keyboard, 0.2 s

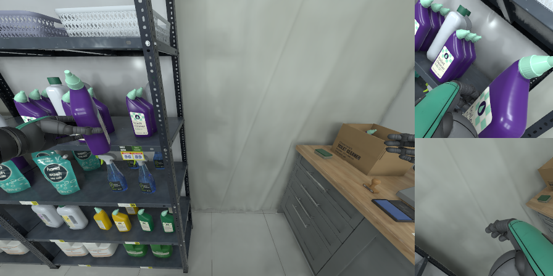R 397 152 234, -79 24 57, 58 0 81, 96, tips 15 -17 120, 22 111 122, 4 111 123, -13 112 119, -28 109 99. L -322 149 363, 69 26 68, 70 -1 -71, 77, tips 15 -1 124, 20 -92 125, 4 -94 125, -13 -93 122, -27 -89 109. Base. Camera 299, 0 46 89, 100 0 0

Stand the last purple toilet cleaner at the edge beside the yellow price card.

L> x15 B -1 -3 0.0
